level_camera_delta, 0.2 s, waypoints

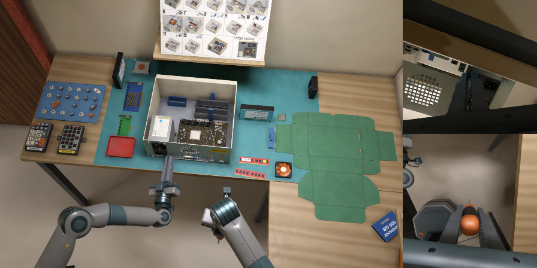R 52 1336 294, -1 100 0, 96 1 -29, 29. L -154 1513 647, 11 -1 99, -87 48 10, 7. Base. Camera 2401, -1 89 45, 100 1 0

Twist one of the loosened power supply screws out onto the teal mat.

R500500500500500500491 L499501498500499501493 B500500500
